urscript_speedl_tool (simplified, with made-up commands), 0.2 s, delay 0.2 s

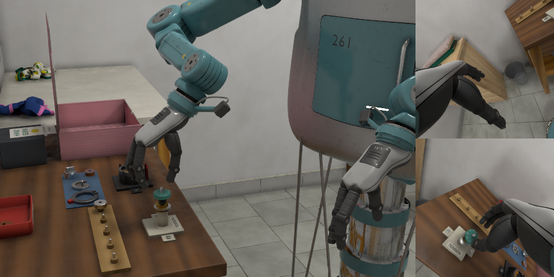R -97 399 916, 0 100 0, -93 0 -38, 38, tips 15 21 124, 24 74 126, 7 73 126. L 241 406 742, 0 100 0, 75 0 66, 96, tips 15 12 123, 21 -106 124, 4 -106 125. Camera 1306, 0 33 94, 100 0 0

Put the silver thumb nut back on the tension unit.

right: speedl(in_tool([-0.133, 0.069, 0.016, 0.02, -0.01, -1.29]), a=5)
right: rq_move(171)
right: set_thumb([0.000, 0.000, 0.000])
right: set_index([0.000, -0.006, -0.002])
right: set_middle([0.000, -0.008, -0.002])
left: speedl(in_tool([0.000, 0.000, 0.000, 0.00, 0.00, 0.00]), a=5)
left: rq_move(0)
left: set_thumb([0.000, 0.000, 0.000])
left: set_index([0.000, 0.000, 0.000])
left: set_middle([0.000, 0.000, 0.000])
